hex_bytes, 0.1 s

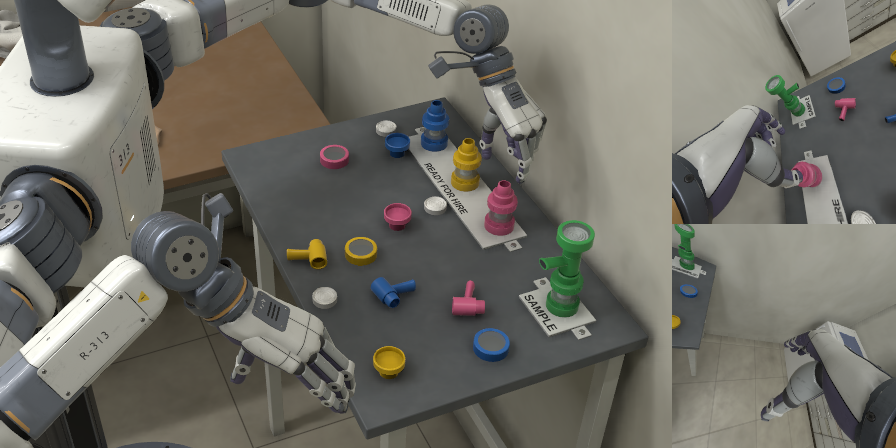R -59 867 732, 0 100 0, 99 0 -14, 96, tips 15 -12 123, 21 106 124, 4 106 125, -13 107 122, -28 104 102. L 264 1017 1306, -2 100 -3, -59 1 81, 44, tips 15 -4 125, 15 -83 125, 6 -44 74, -10 -40 66, -21 -39 60. Base. Camera 1186, -1 66 75, 100 1 0

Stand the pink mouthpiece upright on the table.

8008008008008008000008008008008008008008008008008008008008008008008A076384B7F68598D5A5C8007988088007E57FF800800800800800800800800800800800800
